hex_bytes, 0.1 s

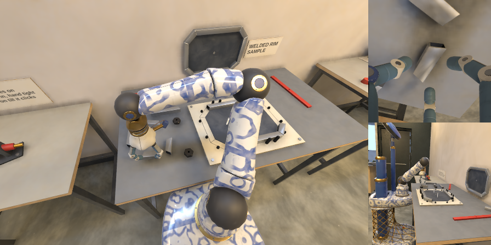R -140 510 270, 1 100 0, 9 0 -100, 55, tips 0 -36 147, 30 18 146, -31 18 147. Base. Camera 562, 0 77 64, 100 0 0

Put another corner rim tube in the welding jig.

8067FE8698017F27F2C3680082D8007D67EA80082B7EA800800800800
